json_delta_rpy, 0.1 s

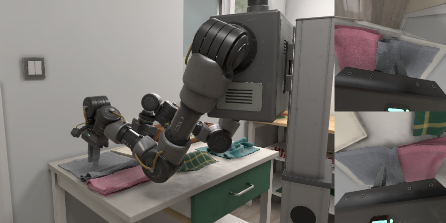R 517 -14 77, 26 17 -95, -94 27 -21, 22. L 572 176 77, 19 -6 -98, 94 -27 20, 22. Base. Camera -159 886 410, 50 -85 -15, -86 -51 0

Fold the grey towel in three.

{"right": {"position": {"x": 8.9, "y": -3.4, "z": -0.5}, "rotation": {"roll": -0.7, "pitch": 1.0, "yaw": -0.1}, "grip": 0.47}, "left": {"position": {"x": 8.0, "y": -2.5, "z": -0.2}, "rotation": {"roll": 0.3, "pitch": 0.8, "yaw": 0.0}, "grip": 0.47}}
